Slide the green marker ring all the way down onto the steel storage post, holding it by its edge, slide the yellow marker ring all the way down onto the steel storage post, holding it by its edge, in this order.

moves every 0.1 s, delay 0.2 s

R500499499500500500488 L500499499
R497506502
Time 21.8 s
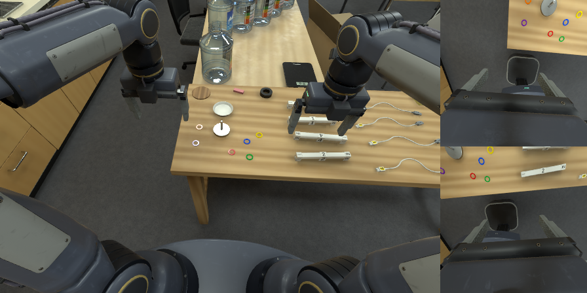C555 R556606339500600500600500495110e576537264 L462604349500600499600500494110e428537279

R492516506500500500476
R485528512
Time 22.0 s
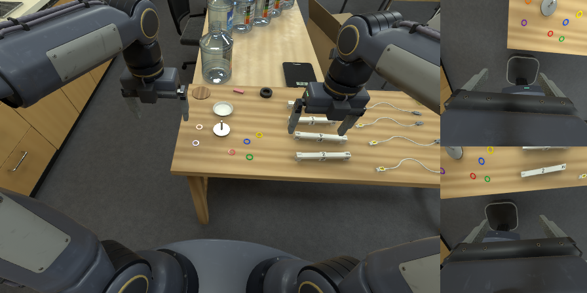C555 R556607339500600500600500495110e576537265 L462604349500600499600500494110e428537279

R480538517500500500465
R478544519
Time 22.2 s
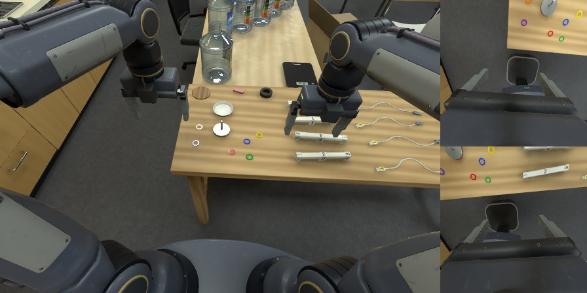C555 R553613342500600500600500495093e575537269 L462604349500600499600500494110e428537279

R477546519501500500479
R476546520
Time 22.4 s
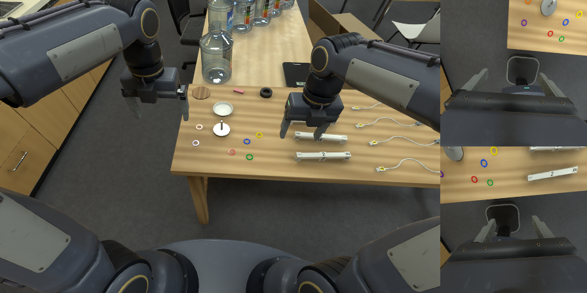C555 R549622346500600499600500495073e573538276 L462604349500600499600500494110e428537279

R476546521501500500484
R476547521
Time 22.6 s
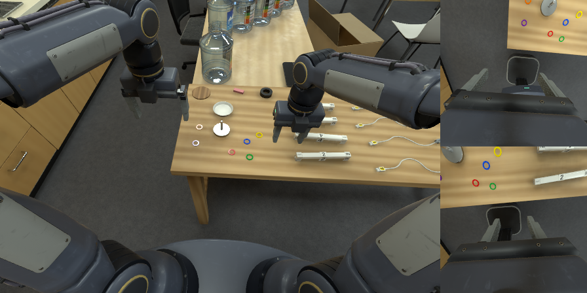C555 R544632350500600500600500495058e570540285 L462604349500600499600500494110e428537279

R477547520501500500493
R477547519
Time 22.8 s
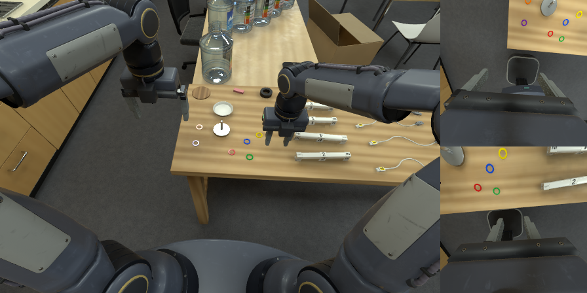C555 R539642355501600499600499495043e566543294 L462604349500600499600500494110e428537279

R479546518
R482541516
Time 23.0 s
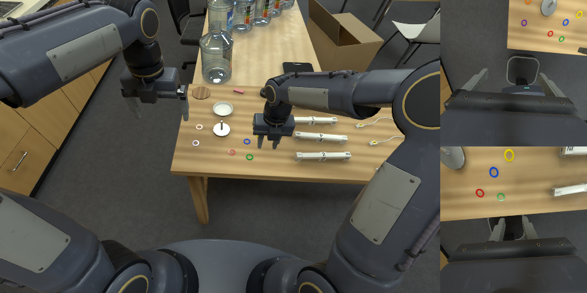C555 R535650358501600500600499494037e564545298 L462604349500600499600500494110e428537279

R484536514
R489525509
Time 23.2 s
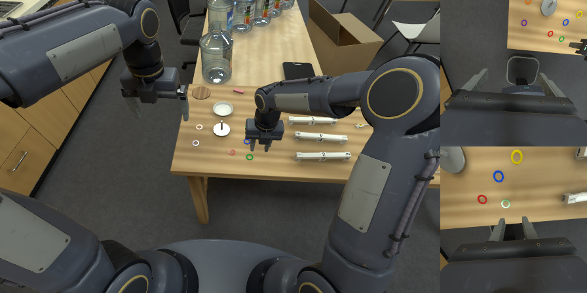C555 R530662363501600500600499495037e558552310 L462604349500600499600500494110e428537278

R495513504
R498506501
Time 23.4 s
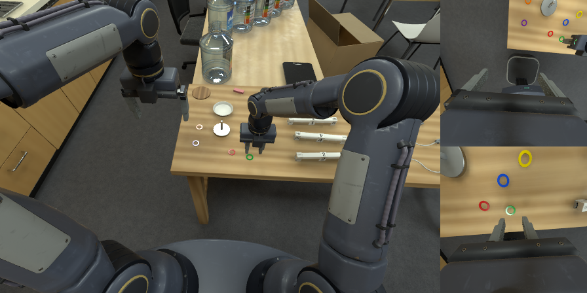C555 R528667365501600500600499495037e556554313 L462604349500600499600500494110e428537278

R499503501
R499502501
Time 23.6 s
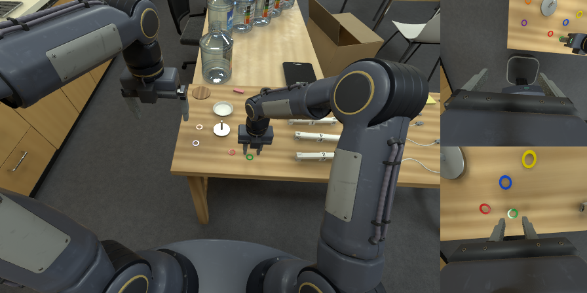C555 R527669365501600500600500495037e554556315 L462604349500600499600500494110e428537278

R500501500 L500500499
hold
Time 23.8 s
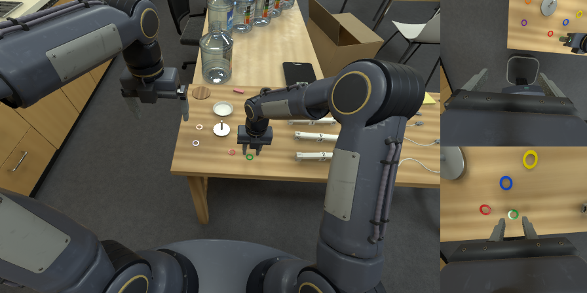C555 R526670366500600500600500495037e554557316 L462604349500600499600500494110e428537278

R500500499
hold
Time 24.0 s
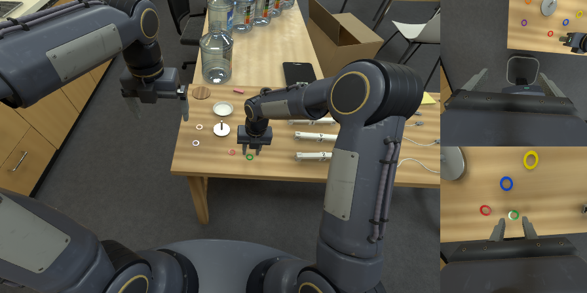C555 R526670366500600500600500495037e554557316 L462604349500600499600500494110e428537278

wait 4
R501498498
hold
hold
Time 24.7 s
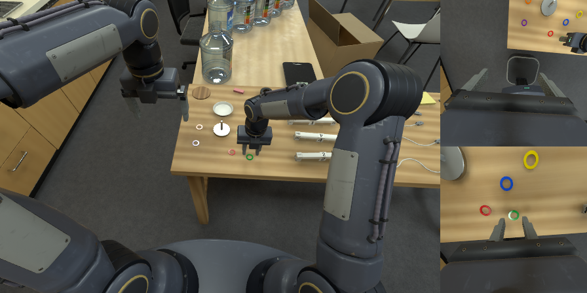C555 R526670366500600500600500495037e554557316 L462604349500600499600500494110e428537278

hold
R500506500499500501500
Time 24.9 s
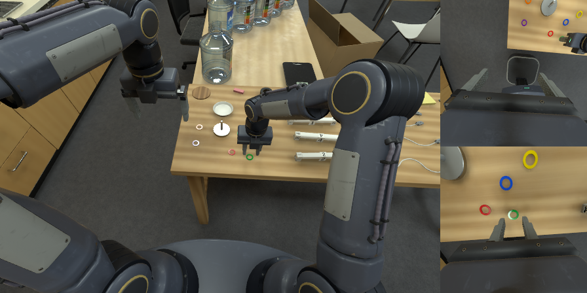C555 R527670366500600500600500495037e554557316 L462604349500600499600500494110e428537278

R500513500
R501515500
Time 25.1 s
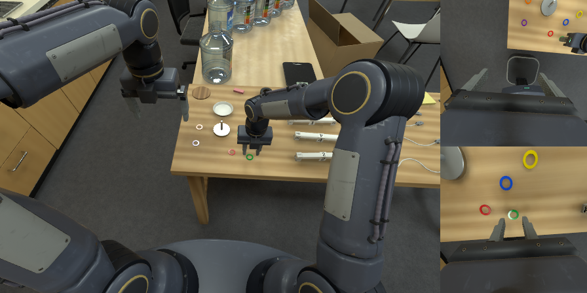C555 R526671366500600500600500495037e554558316 L462604349500600499600500494110e428537279

R501513500500500500497
R500509499500500500496
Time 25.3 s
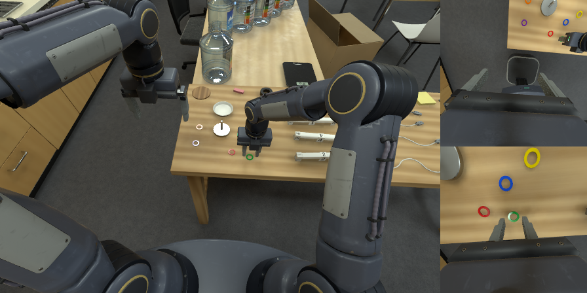C555 R526674366500600499600500495037e554560318 L462604349500600499600500494110e428537278

R500506499
R500504499501500500497
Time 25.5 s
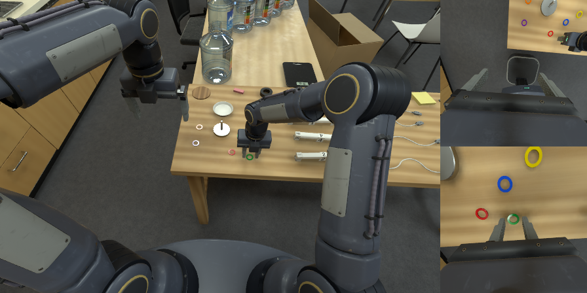C555 R527677366500600499600500495032e553561319 L462604349500600499600500494110e428537278

hold
R500500499500500500497
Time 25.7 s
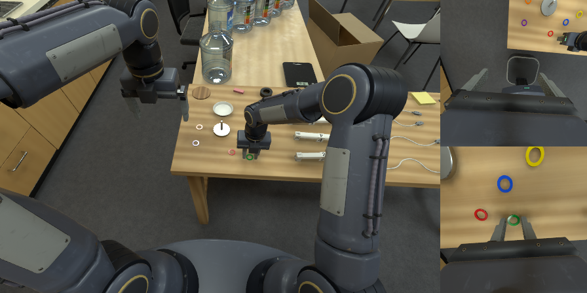C555 R527678366500600500600500495029e553561320 L462604349500600499600500494110e428537278

hold
R501500499500500500497
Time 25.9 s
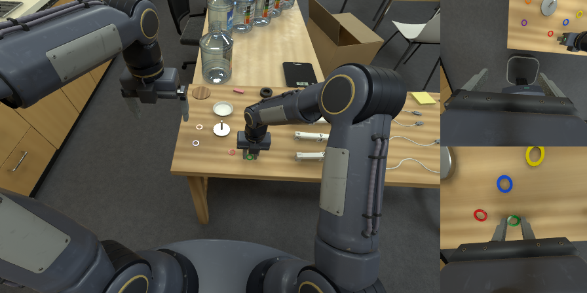C555 R526678366500600500600500495027e553561320 L462604349500600499600500494110e428537278

hold
R500498499
R500489499
R499478501
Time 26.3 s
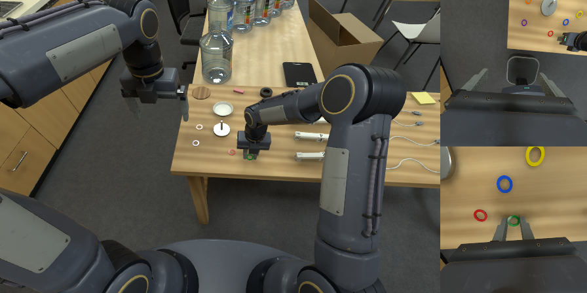C555 R527678366500600500600500495027e553561320 L462604349500600499600500494110e428537278

R496466505
R491459510
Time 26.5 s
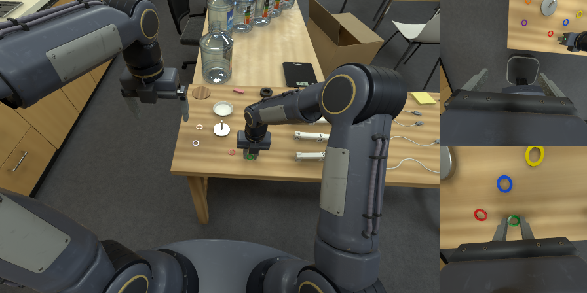C555 R527675366500600500600500495027e554559318 L462604349500600499600500494110e428537278

R482463520
R475473529
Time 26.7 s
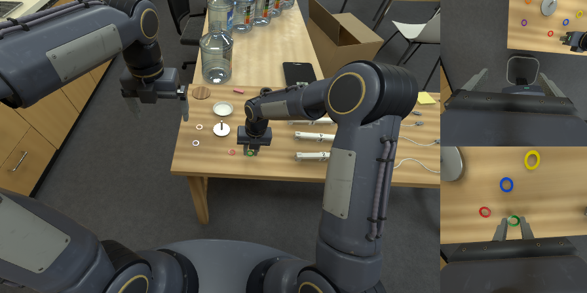C555 R525667368500600500600500495027e554557315 L462604349500600499600500494110e428537278

R470487535
R469497537
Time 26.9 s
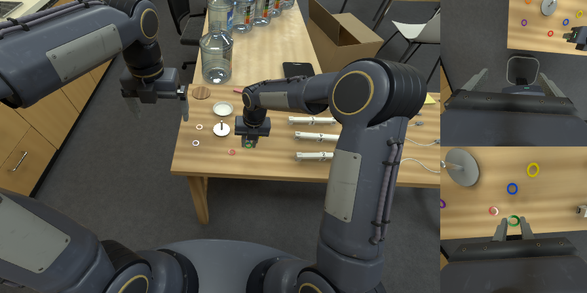C555 R523661371500600500600500495027e553556315 L462604349500600499600500494110e428537279

R469501537
R470502535501500500500
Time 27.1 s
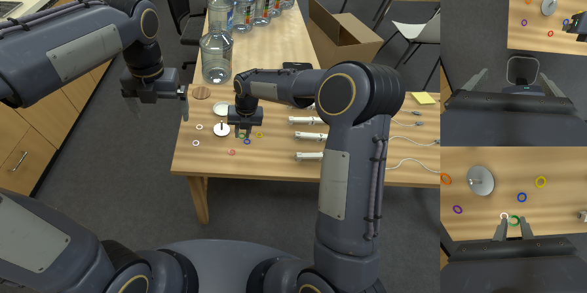C555 R516658378500600499600500495027e549560319 L462604349500600499600500494110e428537278

R475502529
R481502523
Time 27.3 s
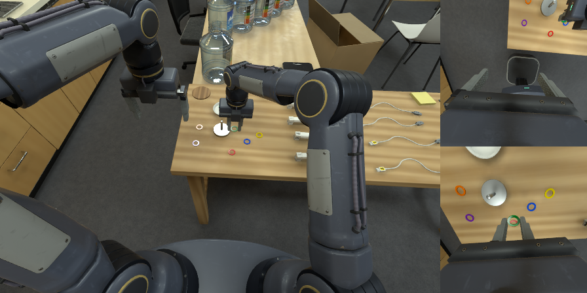C555 R508658388500600499600500495027e540570326 L462604349500600499600500494110e428537278

R489501514
R495500507
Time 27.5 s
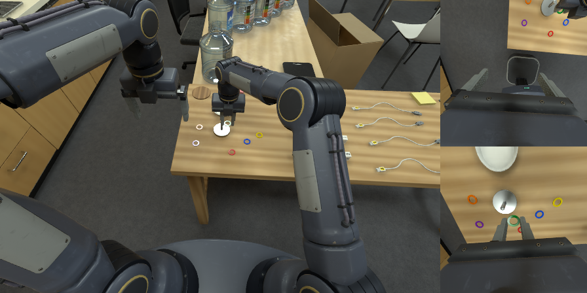C555 R503659394500600499600500495027e536576329 L462604348500600499600500494110e428537278

R497499503
R498499502
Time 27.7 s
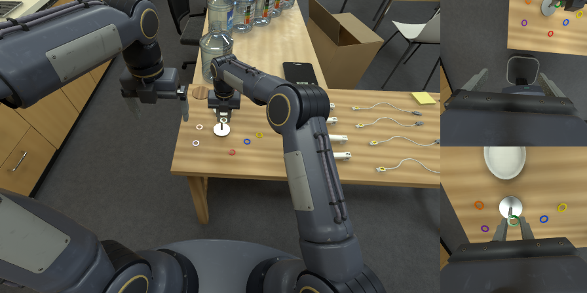C555 R501659397500600500600500495027e534579330 L462604348500600499600500494110e428537278

R499499501
R500500500
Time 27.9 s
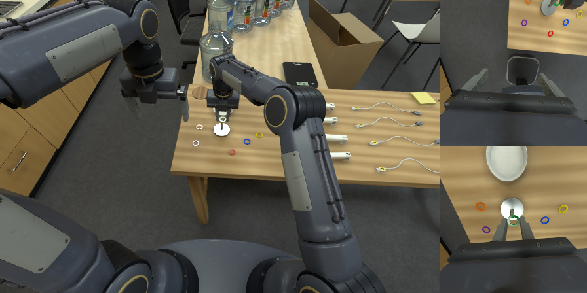C555 R500659398500600500600500495027e534580330 L462604348500600499600500494110e428537278

hold
hold
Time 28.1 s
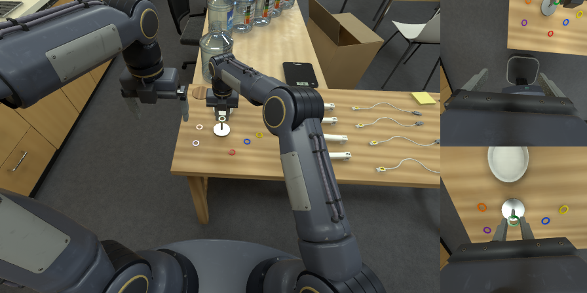C555 R500659398500600500600500495027e534580330 L462604348500600499600500494110e428537278

hold
R500506500
R500515500
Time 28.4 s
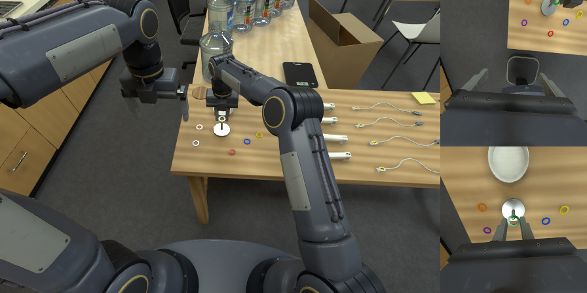C555 R500659398500600500600500495027e534580330 L462604348500600499600500494110e428537278

R500521500
R500522499
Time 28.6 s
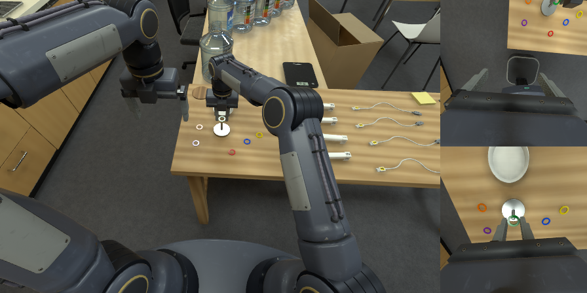C555 R500661398500600500600500495027e533582331 L462604348500600499600500494110e428537278

R500523499
R501520499
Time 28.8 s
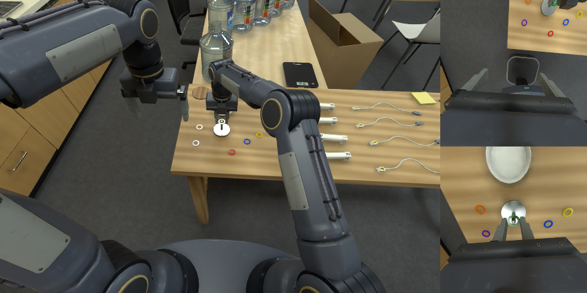C555 R500666399500600500600500495027e533584332 L462604348500600499600500494110e428537278

R501514499
R501508499500500500510
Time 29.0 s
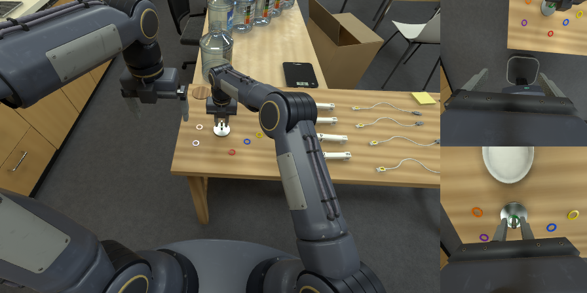C555 R500671399500600500600500495027e533586333 L462604348500600499600500494110e428537278

R501503499
R501502499
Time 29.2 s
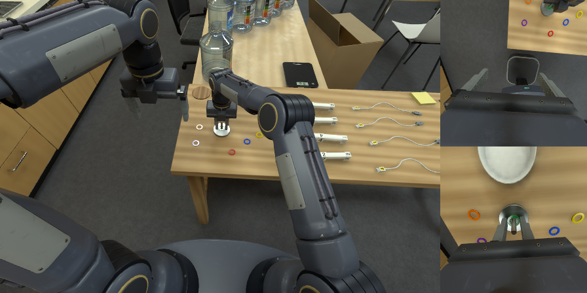C555 R500674399500600500600500495027e532587333 L462604348500600499600500494110e428537278

hold
hold
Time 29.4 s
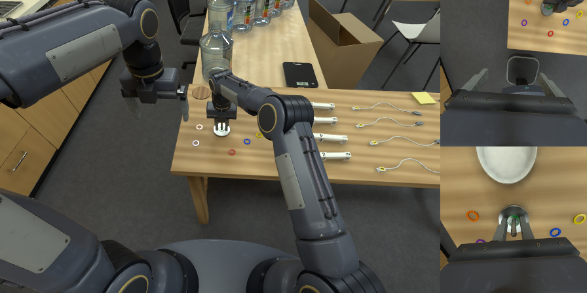C555 R500675399500600500600500495027e532587333 L462604348500600499600500494110e428537278

hold
hold
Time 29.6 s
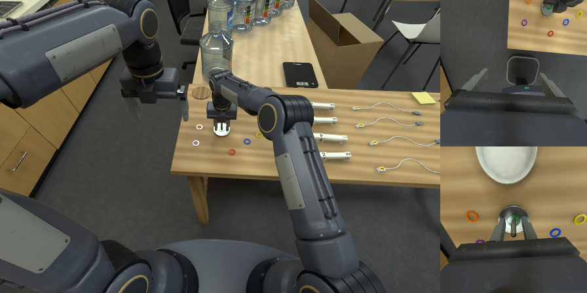C555 R500675399500600500600500495037e532587333 L462604348500600499600500494110e428537278

hold
R500487499
R501474499
R503461498
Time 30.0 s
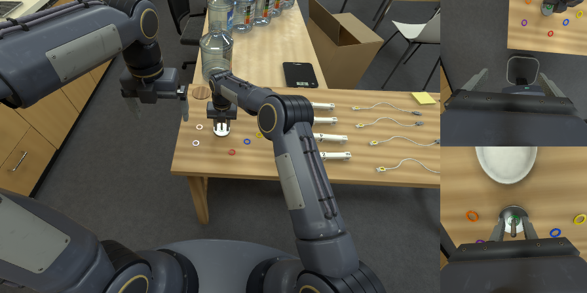C555 R500675399500600500600500495037e532587333 L462604348500600499600500494110e428537278

R510457497
R525465495
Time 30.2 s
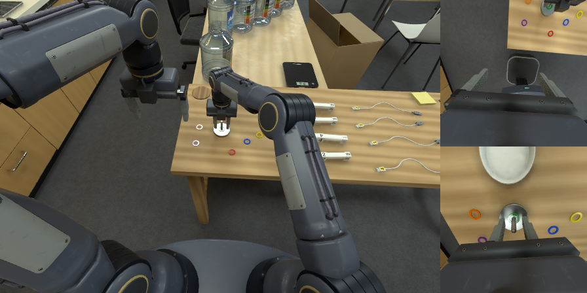C555 R500668399500600500600500495037e533583331 L462604348500600499600500494110e428537278

R542479494
R552494493
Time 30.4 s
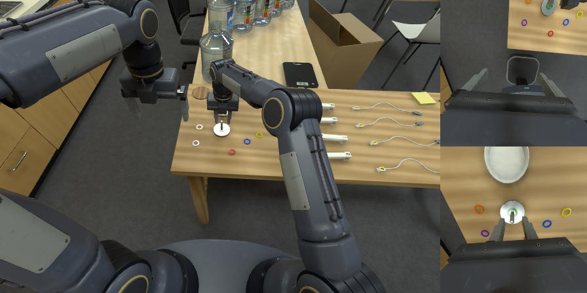C555 R503659398500600500600500495037e537577329 L462604348500600499600500494110e428537278

R553504492
R551513492
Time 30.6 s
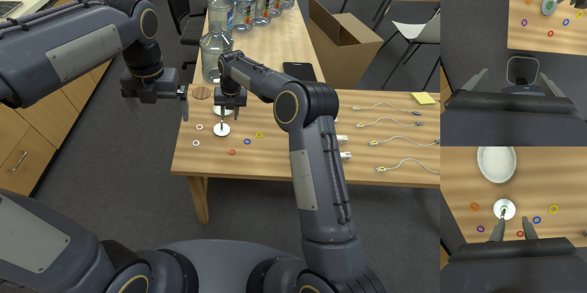C555 R513656397500600500600500495037e544572327 L462604348500600499600500494110e428537278

R547519493
R537524494
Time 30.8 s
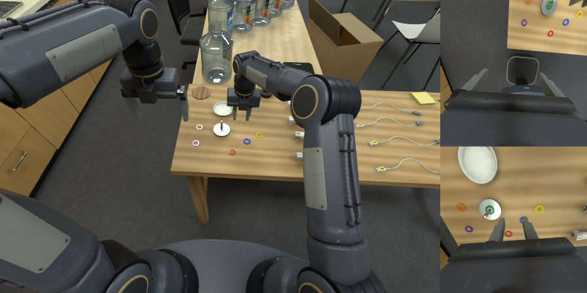C555 R523658395500600500600500495037e550570326 L462604348500600499600500494110e428537278

R525524496
R513518497e509507503
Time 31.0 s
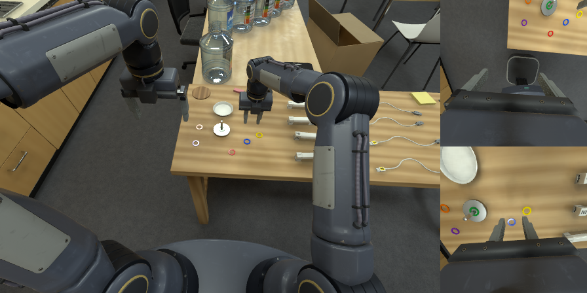C555 R531661395500600500600500495037e553570326 L462604348500600499600500494110e428537278

R506509498e506505503
R502504499e502503502
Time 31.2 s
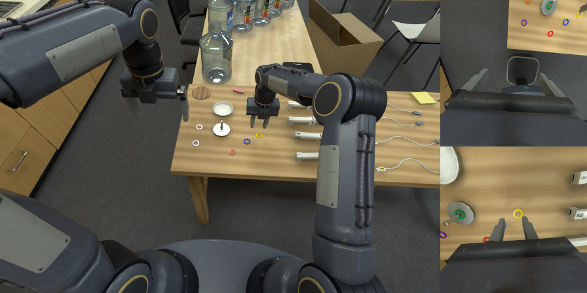C555 R537668394500600500600500495037e557572327 L462604348500600499600500494110e428537278

R502503499e500503501
R501502499e500503501
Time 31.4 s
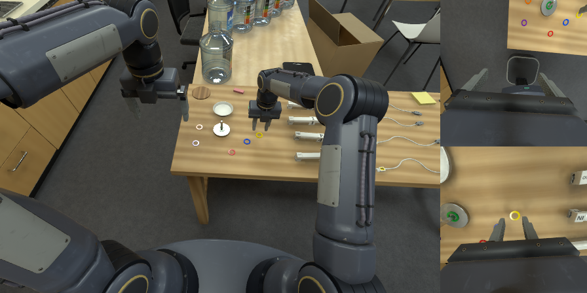C555 R538669394500600500600500495037e557572327 L462604348500600499600500494110e428537278

Re500502501
hold
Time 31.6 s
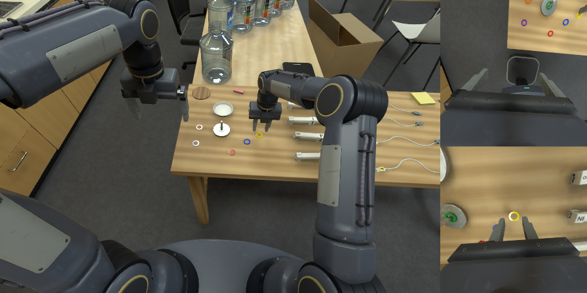C555 R538670394500600500600500495037e557573328 L462604348500600499600500494110e428537278

hold
R500506498
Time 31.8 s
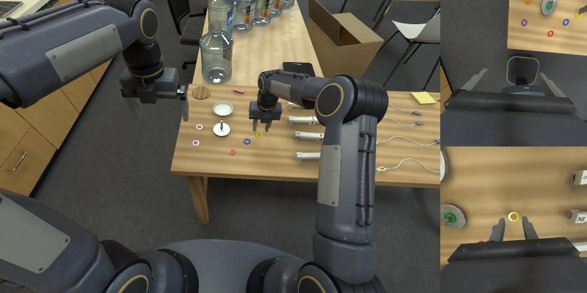C555 R538670394500600500600500495037e557573328 L462604348500600499600500494110e428537278

R500513497501500499500
R501516497
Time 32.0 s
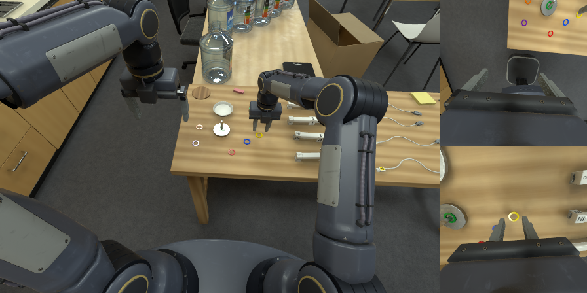C555 R538671393500600500600500495037e557573328 L462604348500600499600500494110e428537278

R500513498500500500497
R501510499500500501496
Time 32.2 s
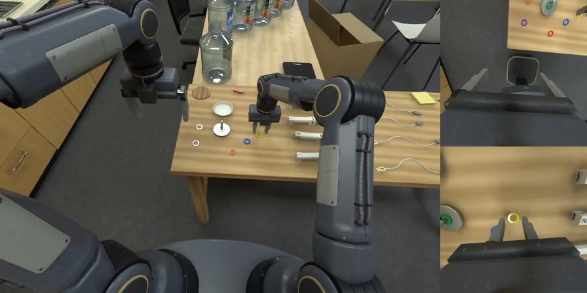C555 R538675393501600501600499495037e557574328 L462604348500600499600500494110e428537278

R500506499
R500503498
